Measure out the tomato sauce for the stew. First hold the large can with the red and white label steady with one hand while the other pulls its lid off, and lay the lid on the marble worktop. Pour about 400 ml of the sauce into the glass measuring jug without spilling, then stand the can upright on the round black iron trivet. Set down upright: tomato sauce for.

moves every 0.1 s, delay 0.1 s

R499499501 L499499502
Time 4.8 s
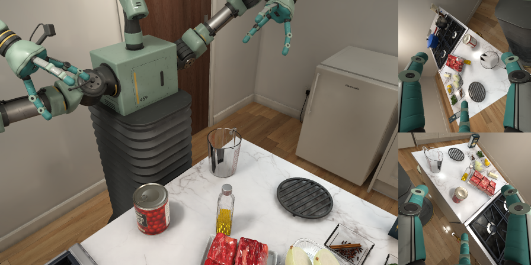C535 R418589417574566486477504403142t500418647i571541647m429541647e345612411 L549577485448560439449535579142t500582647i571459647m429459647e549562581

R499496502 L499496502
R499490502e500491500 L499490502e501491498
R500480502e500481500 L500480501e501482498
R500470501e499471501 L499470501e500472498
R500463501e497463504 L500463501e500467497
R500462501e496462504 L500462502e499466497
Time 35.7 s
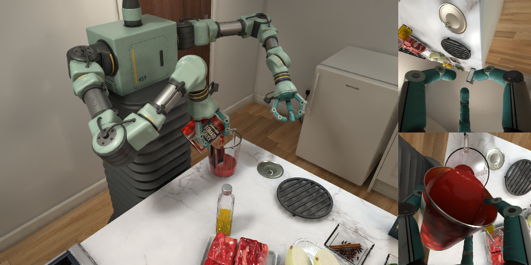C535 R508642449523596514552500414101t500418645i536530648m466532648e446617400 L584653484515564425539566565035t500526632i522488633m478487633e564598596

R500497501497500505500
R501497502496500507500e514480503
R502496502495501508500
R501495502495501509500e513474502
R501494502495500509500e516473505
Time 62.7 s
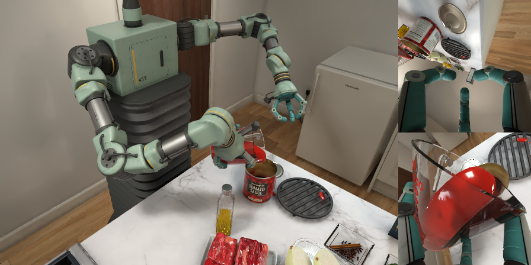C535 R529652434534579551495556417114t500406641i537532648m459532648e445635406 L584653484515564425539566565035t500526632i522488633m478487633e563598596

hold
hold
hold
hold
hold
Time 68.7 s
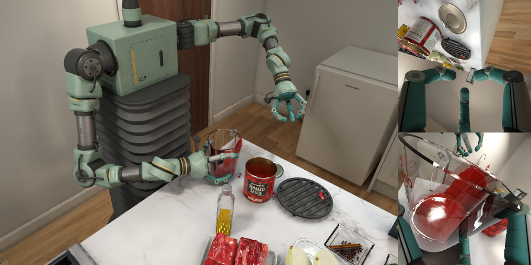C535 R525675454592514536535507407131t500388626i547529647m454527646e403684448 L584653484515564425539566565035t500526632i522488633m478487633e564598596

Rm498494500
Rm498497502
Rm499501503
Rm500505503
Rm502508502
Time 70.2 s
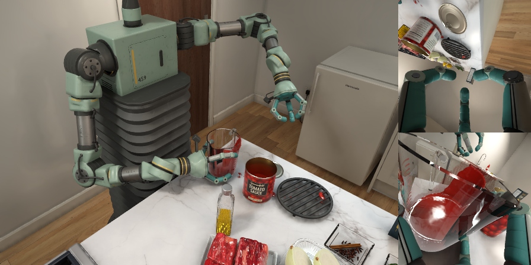C535 R524676454592514536535507407130t500390627i547527647m453528647e403684448 L584653484515564425539566565035t500526632i522488633m478487633e564598596

hold
hold
R495497498
R490496495
R480493490e485497494
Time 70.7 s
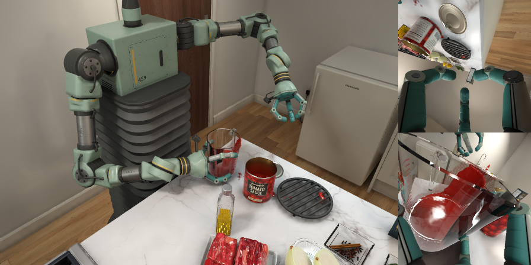C535 R524675454592514536535507407130t500390627i547527647m453528647e403684448 L584653484515564425539566565035t500526632i522488633m478487633e564598596

R470489485e477494491
R462482479e470491487
R460473476500501500500
R466458474499503501500
R476445474498506502500
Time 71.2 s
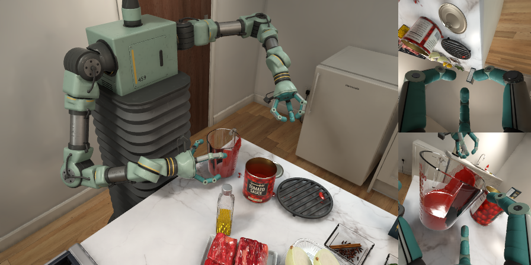C535 R513670447593514535534507406130t500390627i547527647m453528647e394682444 L584653484515564425539566565035t500526632i522488633m478487633e564598596

R492436474497508503500e511487470
R508436472496510503500
R529448471496511503500
R547464469496512503500
R560482470497511502500
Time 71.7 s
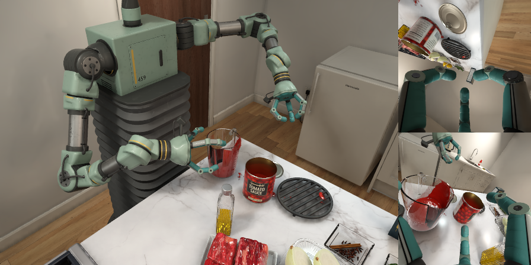C535 R514649437595519524524504403130t500390627i547527647m453528646e397676433 L584653484516564425539566565035t500526632i522488633m478487633e564598596

R567494471497510502500e569492492
R566501473497509502500e565492499
R561503476497508502500e560491502
R549503482497507502500
R535502487
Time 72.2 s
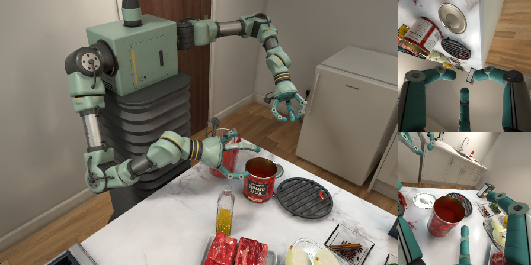C535 R538648426597523512512501401130t500390627i547527647m453528646e421673430 L584653484515564425539566565035t500526632i522488633m478487633e564598596

R520501493498503501500
hold
R502499498
R499499499500501500500
hold
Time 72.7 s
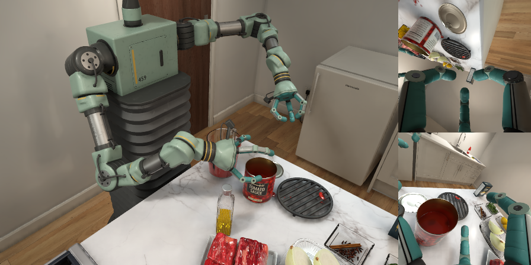C535 R546648423597524508509500400130t500390627i547527647m453528646e430671430 L584653484515564425539566565035t500526632i522488633m478487633e564598596

hold
hold
R499503501
R500509501
R502521501
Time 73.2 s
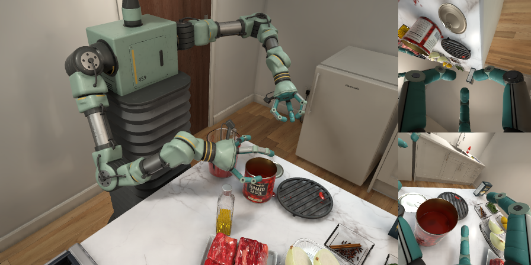C535 R546649423597524508508500400130t500390627i547527647m453528646e430671431 L584653484515564425539566565035t500526632i522488633m478487633e564598596

R503532501
R505542501
R506548502e497512518
R508547502e500511518
R508544503e503509517
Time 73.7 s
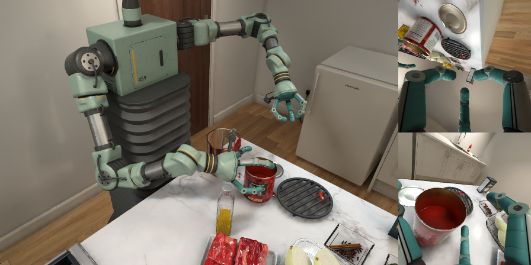C535 R548662424597524508508500400130t500390627i547527647m453528646e428675435 L584653484515564425539566565035t500526632i522488633m478487633e564598596

R509535503
R508529502
R506520502
R504513501
hold
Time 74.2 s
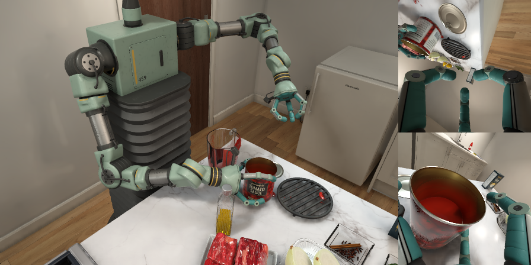C535 R552675425597524508508500400130t500390627i547527647m453528646e428677440 L584653484515564425539566565035t500526632i522488633m478487633e564598596

R500503500
R499500500
hold
hold
hold
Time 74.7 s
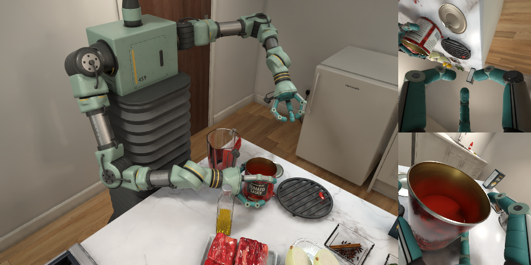C535 R552677425597524508508500400130t500390627i547527647m453528646e429677440 L584653484515564425539566565035t500526632i522488633m478487633e564598596

hold
hold
hold
Rt500504505i487492500m513492500
Rt500517514i484491500m516490500
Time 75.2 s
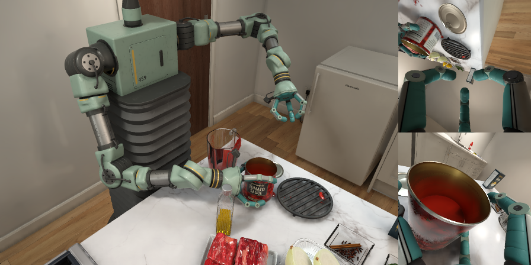C535 R552677425597524508508500400129t500390627i547527647m454527647e429677440 L584653484515564425539566565035t500526632i522488633m478487633e564598596

Rt500528518
hold
Rt500533513i496497499m507494499
Rt500534511i494492498m510487498
Rt500540510i491486497m513480496
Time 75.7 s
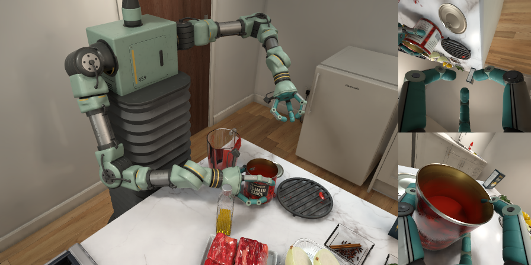C535 R552677425597524508508500400101t500411643i534526647m466528648e429677440 L584653484515564425539566565035t500526632i522488633m478487633e564598596

Rt500543507i489475495m513472494
Rt500540507i487472494m513470494
Rm512469493
hold
hold
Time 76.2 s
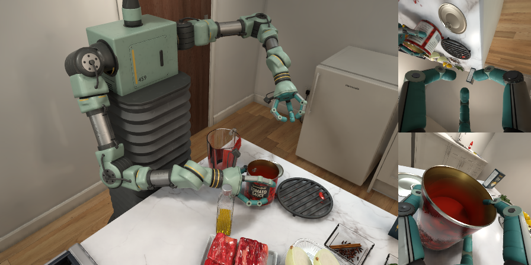C535 R552676425597525508508500400100t500416644i534529647m466530648e429677440 L584653484515564425539566565035t500526632i522488633m478487633e564598596

hold
hold
hold
hold
hold
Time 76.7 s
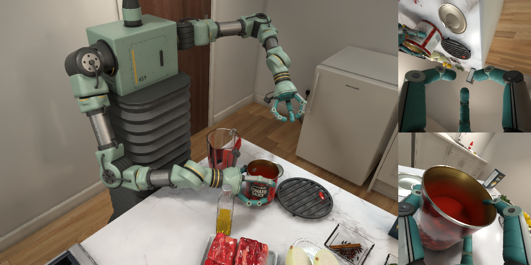C535 R552676425597525508508500400100t500416644i534529647m466530648e429677440 L584653484515564425539566565035t500526632i522488633m478487633e564598596

hold
hold
hold
hold
R498495500
